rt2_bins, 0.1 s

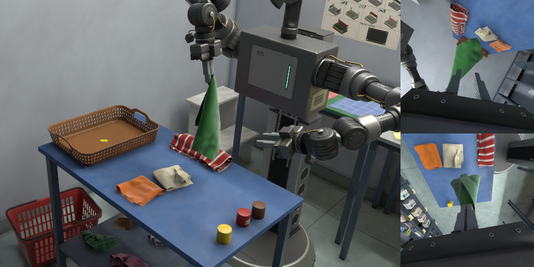R 517 7 413, 0 24 -97, -100 -8 -1, 2. L 508 245 280, 3 -95 -32, 96 12 -27, 28. Base. Camera 1591 918 947, -67 -58 -47, -68 73 7

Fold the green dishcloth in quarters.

0 127 128 128 127 126 136 254 131 125 126 130 154 132 189 128 128 128
